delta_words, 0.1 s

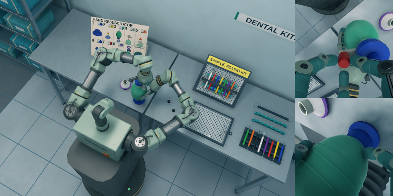R 25 1572 872, -70 71 -10, 48 35 -80, 104, tips 0 -64 147, 36 23 146, -63 38 147. L 32 1391 819, 0 100 0, -83 0 56, 24, tips 0 20 146, 17 -10 147, -18 -10 147. Base. Camera 1673, 3 89 46, 100 -4 0

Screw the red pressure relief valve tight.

R right 0 tipaway 0 close 15t499516501i480491495m522486503 L down 8 ccw 11 close 21t500495501i496502500m504502500 B500500500
